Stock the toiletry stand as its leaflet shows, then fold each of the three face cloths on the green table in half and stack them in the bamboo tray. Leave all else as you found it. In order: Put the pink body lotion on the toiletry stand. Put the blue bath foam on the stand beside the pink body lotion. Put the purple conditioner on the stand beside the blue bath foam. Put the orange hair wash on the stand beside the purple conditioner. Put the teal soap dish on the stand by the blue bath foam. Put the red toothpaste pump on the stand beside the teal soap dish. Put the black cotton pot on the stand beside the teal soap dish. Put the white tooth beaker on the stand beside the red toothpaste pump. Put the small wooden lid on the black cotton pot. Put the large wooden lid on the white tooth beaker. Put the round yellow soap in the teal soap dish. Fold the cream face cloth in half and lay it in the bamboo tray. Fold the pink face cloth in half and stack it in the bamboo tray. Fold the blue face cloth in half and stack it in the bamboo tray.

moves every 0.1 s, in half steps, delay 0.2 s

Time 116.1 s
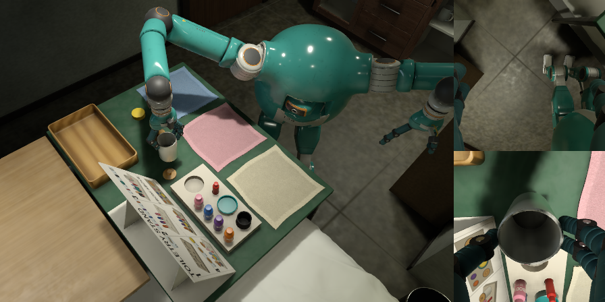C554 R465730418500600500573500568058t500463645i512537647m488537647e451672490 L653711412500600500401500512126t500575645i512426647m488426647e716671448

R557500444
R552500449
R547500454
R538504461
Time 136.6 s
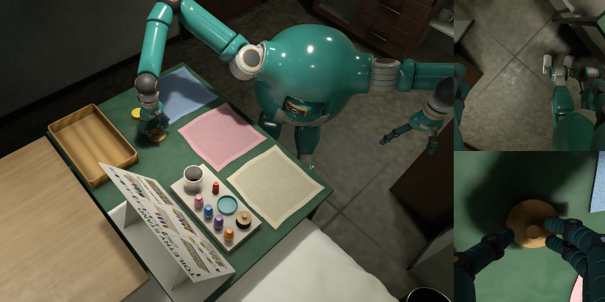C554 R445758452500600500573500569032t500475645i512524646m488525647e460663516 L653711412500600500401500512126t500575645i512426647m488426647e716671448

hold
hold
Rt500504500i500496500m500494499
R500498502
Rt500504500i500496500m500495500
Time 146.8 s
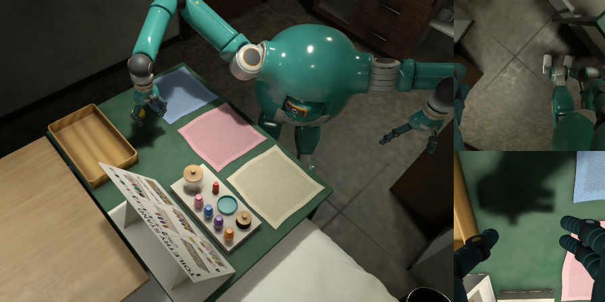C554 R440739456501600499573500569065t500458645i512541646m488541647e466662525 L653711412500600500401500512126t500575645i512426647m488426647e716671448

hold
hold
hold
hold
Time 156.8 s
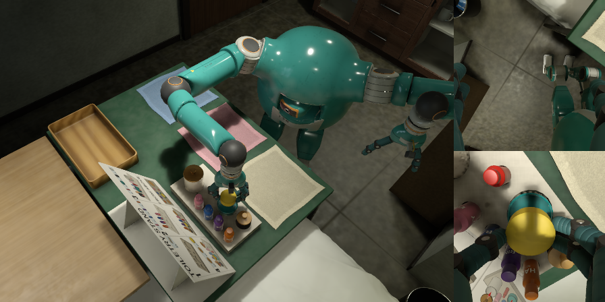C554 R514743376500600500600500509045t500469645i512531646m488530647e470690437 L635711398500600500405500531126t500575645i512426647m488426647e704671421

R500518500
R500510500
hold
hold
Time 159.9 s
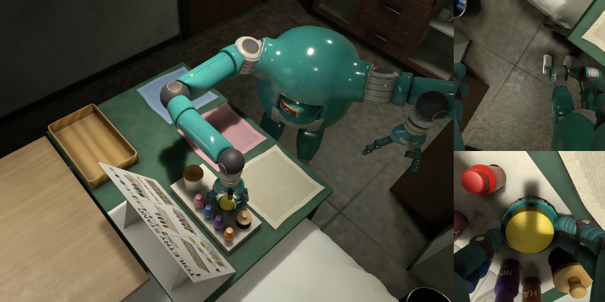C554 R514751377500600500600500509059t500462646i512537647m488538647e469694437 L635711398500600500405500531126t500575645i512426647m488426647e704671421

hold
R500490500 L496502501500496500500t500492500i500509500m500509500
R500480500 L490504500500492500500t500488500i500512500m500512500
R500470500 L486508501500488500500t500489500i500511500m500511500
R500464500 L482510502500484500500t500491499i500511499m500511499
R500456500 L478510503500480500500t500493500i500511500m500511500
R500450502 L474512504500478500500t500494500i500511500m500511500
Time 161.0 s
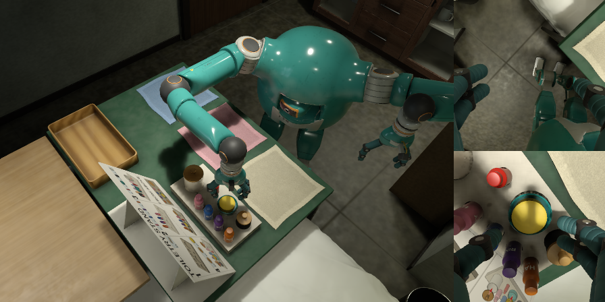C554 R515736378500600499599500512059t500462646i512537647m488538647e469687438 L627714399501600500400501508086t500555646i512452647m488452647e699669414

R515502529500476500500 L468514503500472500500t500491500i500505500m500505500
R517502531500476500500 L468516503500472500500t500491500i500505500m500505500
R517502531502474500500 L468516503500474502500t500491500i500504500m500504500
R517502529502474500500 L468516503500474502500t500490500
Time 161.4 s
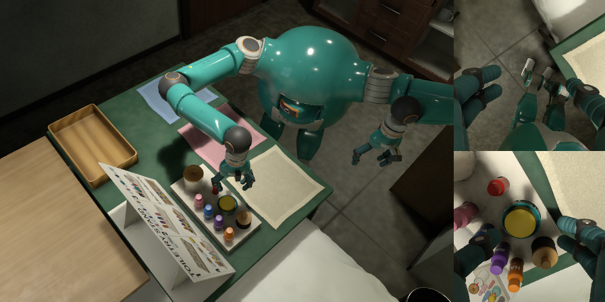C554 R518734384500600499596500528059t500462646i512537647m488538647e467687440 L621718400501600500401501486065t500545646i512463647m488463647e693667409

R515502529500476500500 L468516503500472500500t500493499i500507499m500507499
R515502531500476500500 L470516503500472500500t500498500i500501500m500501500e473488481
R517502531500476500500 L468514503500472500500t500498500
R517500531500476500500e497494505 L468514503500472500500
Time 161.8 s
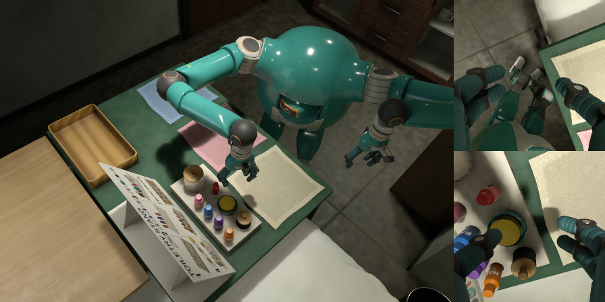C554 R521735390500600499589500545059t500462646i512537647m488538647e466687441 L614721400501600501406501467049t500535645i512469646m488469646e688666404

R517500529500476500500e497494505 L468516503500472500500
R517502529502476500500e497494505 L470516503498472500500
R517502531502476500500e498498502 L468516503498474500500
R517502531500476500500 L468516505500474502500
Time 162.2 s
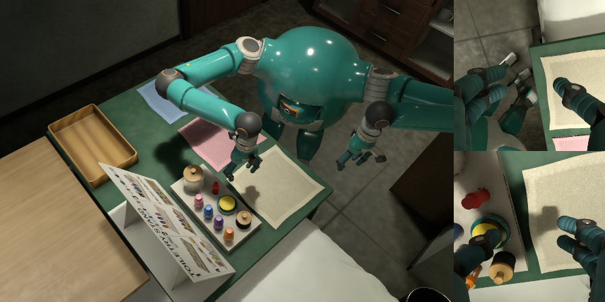C554 R525735397500600499579500561059t500462646i512537647m488538647e465686442 L607725401501600500415501448049t500534646i512468647m488468647e681664399

R515502531500476500500 L468516505500472502500
R517500529500476500500 L470514503500472500500
R517502531502476500500 L468516503500472500500
R517502531502474500500 L467516501500472500500
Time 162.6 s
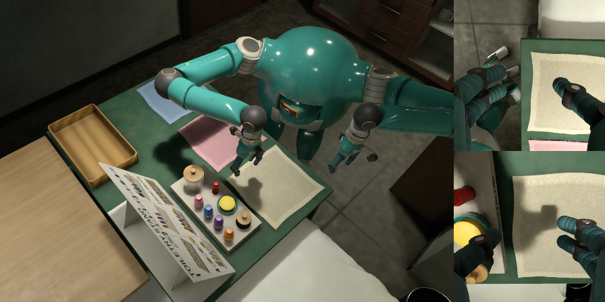C554 R528735403500600499567501574059t500462646i512537647m488538647e465686443 L600728402500600500427500431049t500534646i512468647m488468647e674663395

R517502529500476500500 L468514503500472500500
R517502529500476500500 L470514503500474500500
R515502529500476500500 L470516503500474502500
R514500527500478500500 L470516503500474502500
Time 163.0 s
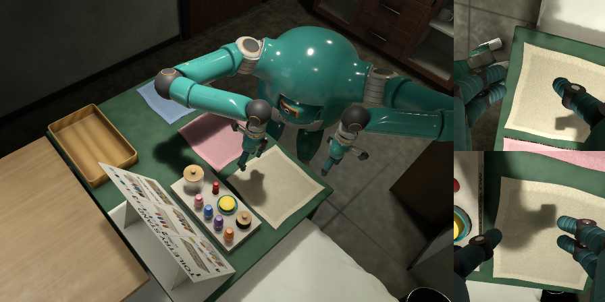C554 R532736410500600500553500585059t500462646i512537647m488538647e465687442 L593731403501600500443501418049t500534646i512468647m488468647e666663391

R514500524502482500500 L472514504500476500500
R513500522502484500500 L476512503500478500500e470490495
R510502518500486500500 L480510502500482500500e474492496
R507502515500488500500 L484506502498486500500
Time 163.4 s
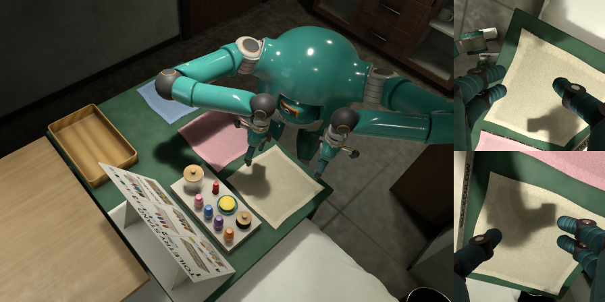C554 R535736416500600500539500592059t500462646i512537647m488538647e465687442 L587734404501600501459501409049t500534646i512468647m488468647e659662389

R507502511500490500500 L488506501500490500500
R504500507500494500500 L490504500500492500500
hold
hold
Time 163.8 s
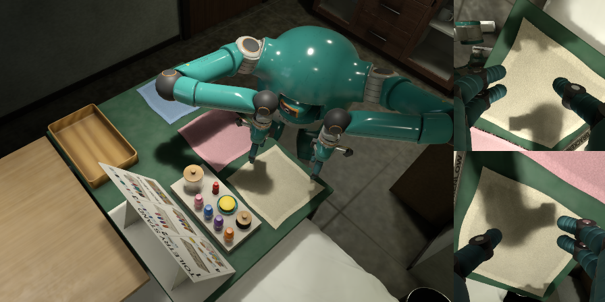C554 R537736419500600500531500595059t500462646i512537647m488538647e466687441 L584736404501600500468501405049t500534646i512468647m488468647e655662388

hold
B500502497
R500500500 B501509487
B503517473
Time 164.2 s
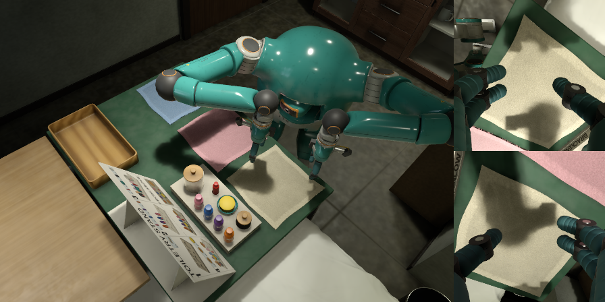C554 R537736419500600500531500595059t500462646i512537647m488538647e466687442 L584736404501600500469500405049t500534646i512468647m488468647e655662388

B505524462
B506526459
B505525461
B504519470
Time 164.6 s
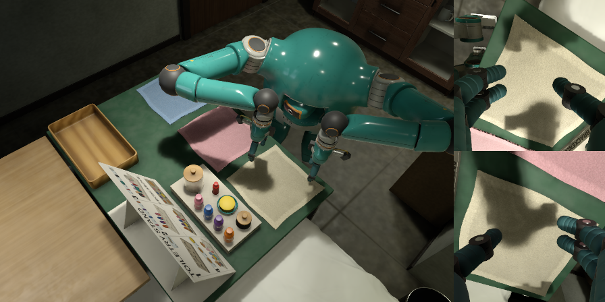C554 R537736420500600500540500592059t500462646i512537647m488538647e469687449 L582736400501600500460500408049t500534646i512468647m488468647e652662377

B502510484
B500503495
B500500499
B500501498
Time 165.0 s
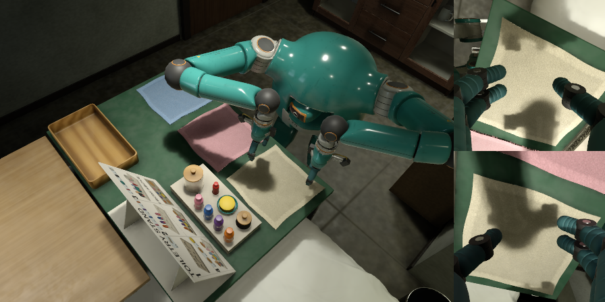C554 R538736420500600500545500589059t500462646i512537647m488538647e471687454 L581736398501600500455500411049t500534646i512468647m488468647e649662371

B500502496
B501504494
B501505493
B501506491
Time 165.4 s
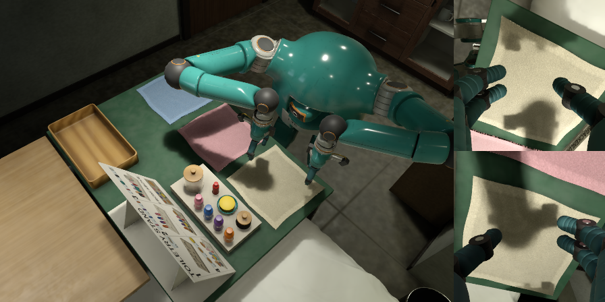C554 R537736421500600500546500589059t500462646i512537647m488538647e471687455 L581736398501600500454500411049t500534646i512468647m488468647e649662370

B501506490
B501507489
B501508488
B502509487
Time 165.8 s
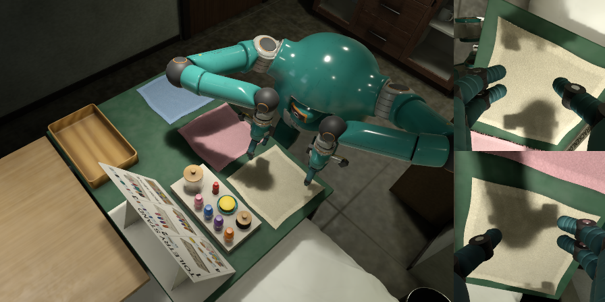C554 R537736421500600500549500587059t500462646i512537647m488538647e472687457 L580736397501600500451500413049t500534646i512468647m488468647e647662367

B502509486
B502509485
B501509484
B501510484
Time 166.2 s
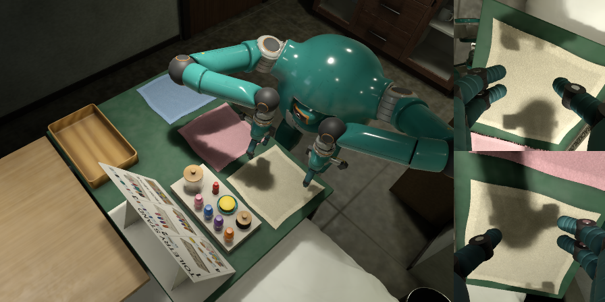C554 R538736421500600500553500585059t500462646i512537647m488538647e474687460 L580736395501600500448500415049t500534646i512468647m488468647e645662363

B502511484
B502511483
B502511483
B502511483
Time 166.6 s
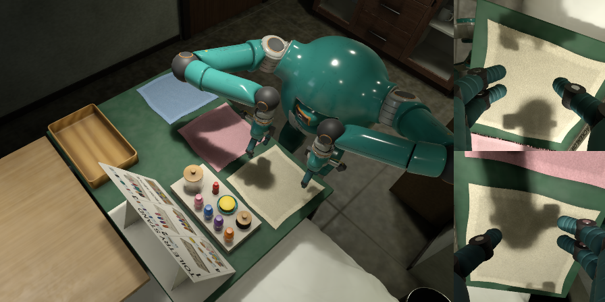C554 R538736422500600500557500582059t500462646i512537647m488538647e476687464 L579736394501600500443500417049t500534646i512468647m488468647e642662358

B502510483
B502510483
R500500500 B502510484
B502510485
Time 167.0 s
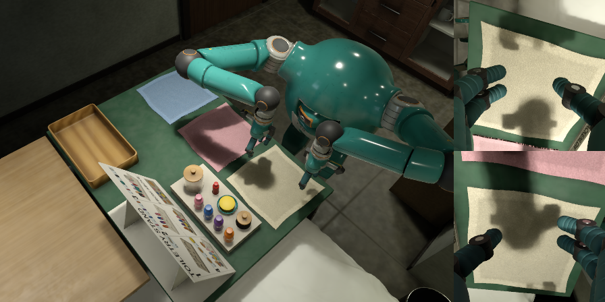C554 R538736422500600500561500579059t500462646i512537647m488538647e479687467 L577736393501600500439500420049t500534646i512468647m488468647e639662354

B502510485
B501510485
B501509486
B501508487
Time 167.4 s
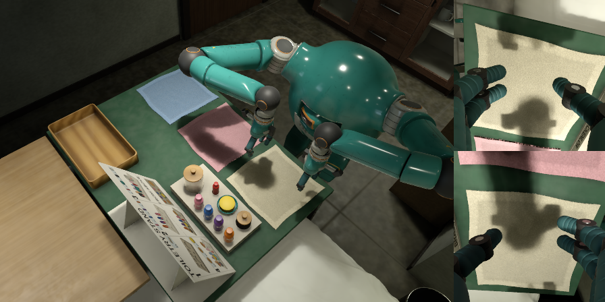C554 R539736422500600500564500577059t500462646i512537647m488538647e481687470 L576736391501600500436500423049t500534646i512468647m488468647e636662349

B502507489
B502507490
B501506491
B500505491
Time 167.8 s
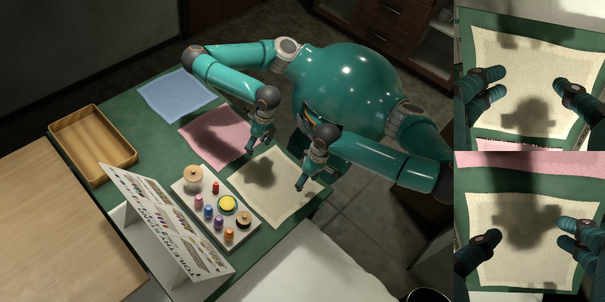C554 R539736423500600500567500574059t500462646i512537647m488538647e483687472 L575736390501600500433500426049t500534646i512468647m488468647e634662346

B500504493
B501503495
B501502496
B501502497
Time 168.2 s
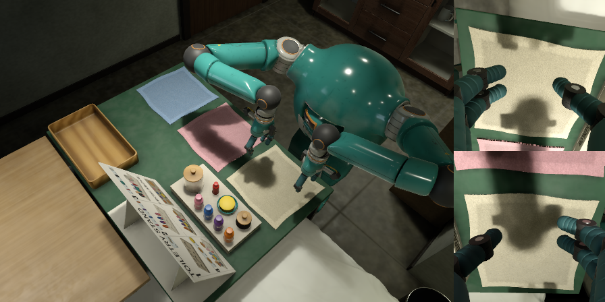C554 R539736423500600500569500573059t500462646i512537647m488538647e484687474 L575736390500600500432500427049t500534646i512468647m488468647e632662345

hold
hold
hold
hold
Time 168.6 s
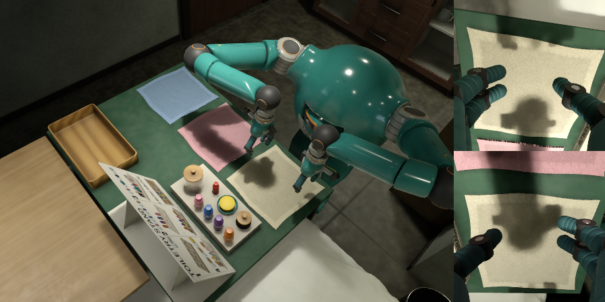C554 R539736423500600500569500572059t500462646i512537647m488538647e484687474 L574736389501600500431500427049t500534646i512468647m488468647e632662344

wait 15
R500510500t500501500i500499500m500499500 L500508498
R502520500500502500500t500505500i500497500m500496500 L499518496500502500500
R503526497t500503500m500497500 L497526495500504500500
R503530497500504500500t500503500 L496530493500506500500
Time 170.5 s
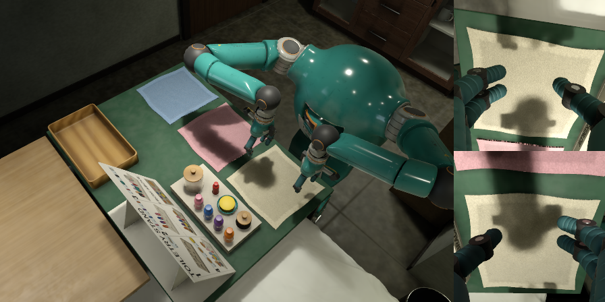C554 R539737423500600500569500572058t500462646i512537647m488538647e484688474 L574737389500600500431500427049t500534646i512468647m488468647e632663344

R503536497t500507498i500494499m500494499 L496536493500506500500
R503542497500504500500t500503500i500498500m500498500 L496540493
R503544497500504500500t500499500 L496542491500504502500
R503544497500504500500t500497501 L496544491500506502500
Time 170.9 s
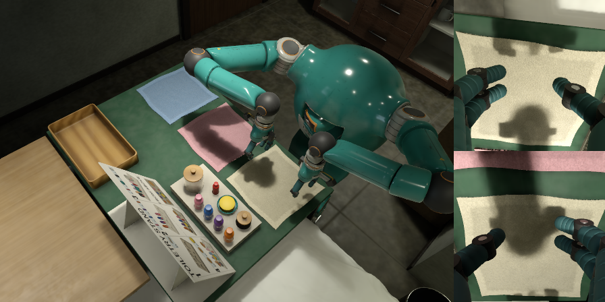C554 R540744422500600500571500571047t500468645i512532646m488533646e484692473 L574744388501600500428501430049t500534646i512468647m488468647e630667342

R502544498 L499542494
R502540498500502500500 L499538496500502500500
R500536500 L500534498500502500500e488510501
R500530500 L500530500e490508500
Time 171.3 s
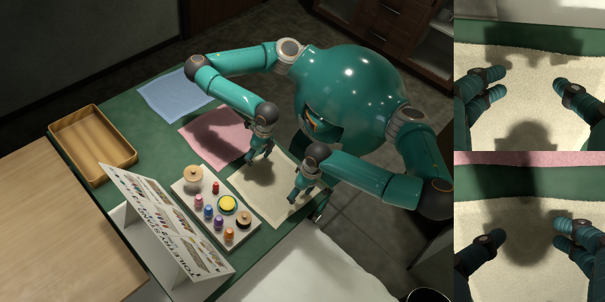C554 R540754422500600500572500569050t500466646i512532647m488533647e484698472 L573753386500600500426500432049t500534646i512468647m488468647e628672341

R500526500 L500524500
R500520500 L500520500
R500514500 L500514500
R500510500 L500510500
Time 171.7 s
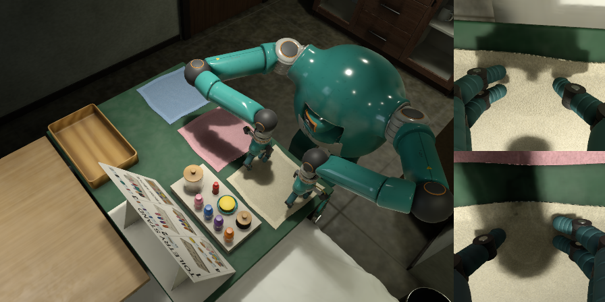C554 R540760422500600500573500569050t500466646i512533647m488533647e484702472 L573759386500600500426500433049t500534646i512468647m488468647e627674341

R500506500
L500502500
Ri500501500
hold
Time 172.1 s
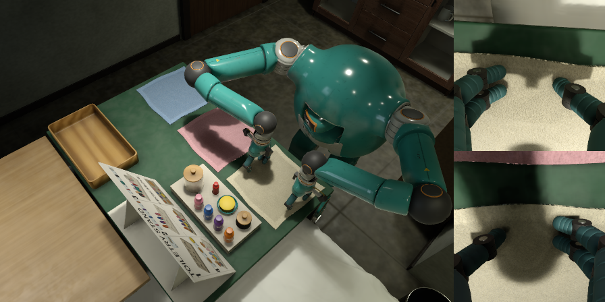C554 R540762422500600500573500569050t500466646i512533646m488533647e484702472 L573761386500600500426500433049t500534646i512468647m488468647e626675340

hold
L500502500i500499500
L500504500
L500506500
Lm500499500
hold
Ri500501501
hold
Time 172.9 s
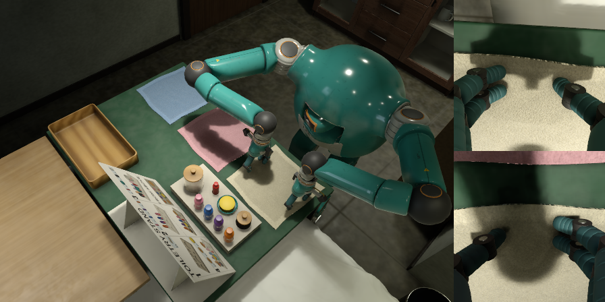C554 R540762422500600500573500569050t500466646i512533647m488533647e484702472 L573761386500600501426500433049t500534646i512467646m488467646e626675340

L500504500
Rt500504500i500496500m500496500 Lt500496500i500503500m500504500
Rt500505500i500495500m500495500 Lt500495500i500505500m500505500
R500504500t500505500i500495500 Lt500495500
Rt500505500i500495500m500495500 Lt500495500i500505500m500505500
Rt500506500i500494500m500495500 Lt500494500i500505500m500505500
Rm500495500 Lm500505500
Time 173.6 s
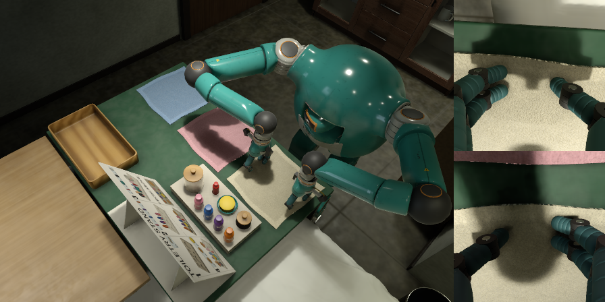C554 R541762422500600500573499569043t500470646i512531647m488531647e484702472 L573761386500600501426500433044t500530646i512469647m488470647e626675340

Rt500506500m500494500 Lt500494500i500505500m500505500
Rt500506499i500494499 Lt500494500i500505500m500506500
Rt500506499i500498499m500494499 Lt500494500i500506500
Rt500506499m500493499 Lt500493499m500506499
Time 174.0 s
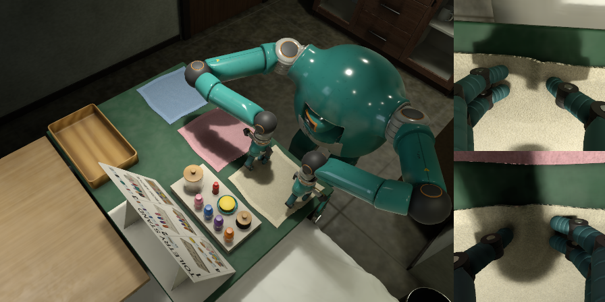C554 R541761422500600501573499569037t500475646i512530647m488529647e484702472 L573761386500600501426501433038t500525646i512470647m488471647e626675340

Rt500505500 Lt500493499i500506499m500507499
Rt500505500 Lt500493499i500507499
Rt500505500i500500501m500499499 Lt500494500i500502500m500506500
Rt500505500 Lt500494500i500501500m500505500
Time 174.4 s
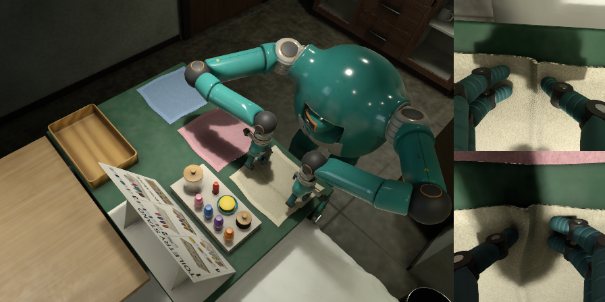C554 R541762422501600500573499569030t500481646i512529646m488527647e484703472 L573761386500600501426501433028t500519646i512472647m488475647e626675340

Rt500505500 Lt500494500m500506500
Rt500506500i500499500m500499500 Lt500494499m500506499
Rt500506499m500500501 Lt500493499m500507499
Rt500506499 Lt500494499
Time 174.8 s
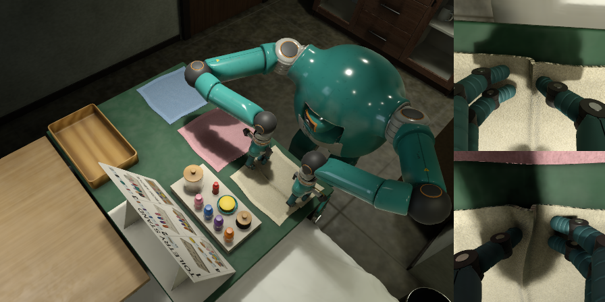C554 R541762422500600500573500569027t500485646i512530647m488528646e484702472 L573761386500600501426500433022t500514646i512471647m488479647e626675340

Rt500506500 Lt500494500m500506500
Rt500505500 Lt500495500m500506500
Rt500505500 Lt500494500
Rt500506499m500500499 Lt500493499m500502499
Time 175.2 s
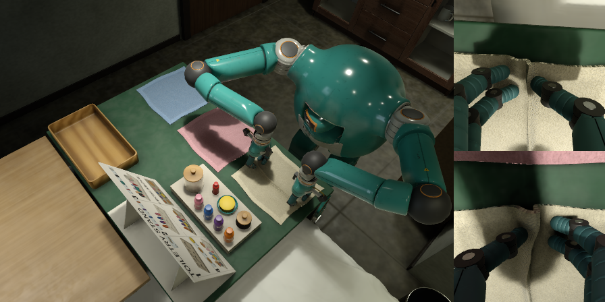C554 R541761422500600500573500569021t500491646i512530647m488528647e484702472 L573761386500600501426501433015t500509646i512471647m488482648e626675340

Rt500506499 Lt500493499
Rt500502499m500498499 Lt500491495i500508498m500510496
Rt500508495i500492498m500492498 Lt500485491i500515496m500517494
Rt500515491i500485496m500485496 Lt500480487i500519494m500521492
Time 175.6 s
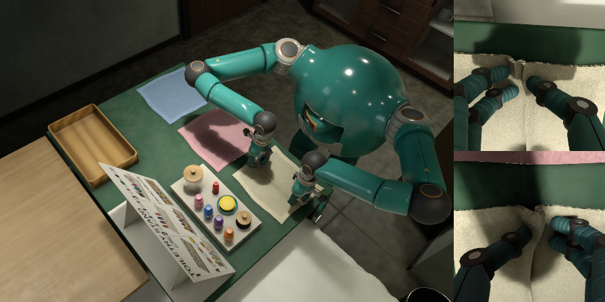C554 R540762422500600500573500569017t500495646i512530647m488528646e484702472 L573761386500600501426500433010t500504646i512472647m488482647e626675340

Rt500519489i500481495m500482495 Lt500483489
Rt500513492 Lt500484490
Rt500511494m500487497 Li500510497
Rt500511494i500489497
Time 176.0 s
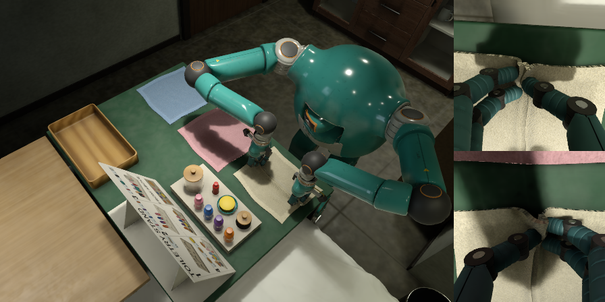C554 R541762422500600500573500569000t500504641i512521645m488520645e484703472 L573761386500600501426500433000t500501643i512481645m488485646e626675340

hold
Rt500512493i500488497m500487496
hold
Rm500486496
Rt500513493
hold
Rt500513492i500487496
Rt500513492m500485495
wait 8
R500496498 L500498500
R500490498 L500492500
R500484500 L500486500
R500480500 L500480500
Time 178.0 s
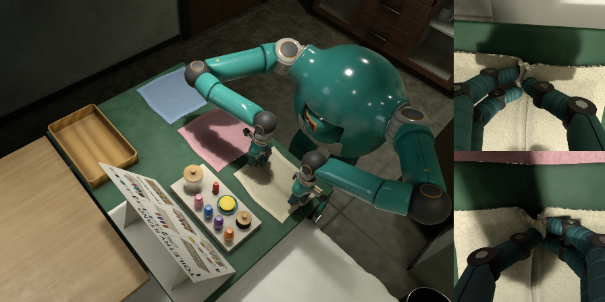C554 R540761422500600500573500569000t500505642i512521646m488520646e484702472 L573761386500600501426500433000t500501643i512481645m488485646e626675340

R500478500 L500476500
R500476500e500478500 L500474500
R500472500 L500472500
R500468500 L500468498
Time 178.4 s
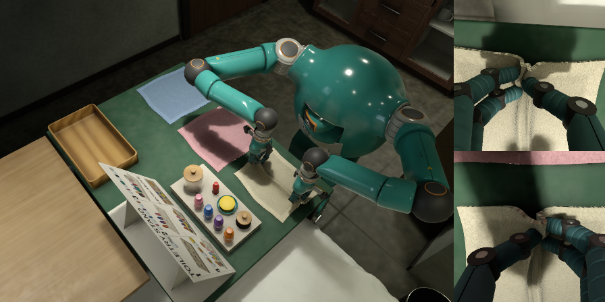C554 R540756422500600500573500569000t500505642i512521646m488520646e484699472 L573756386500600500426500433000t500501643i512482645m488485646e628673341

R500466500 L500466500
R502462500 L500464500
R502460500 L498460500
R500458500 L498458500
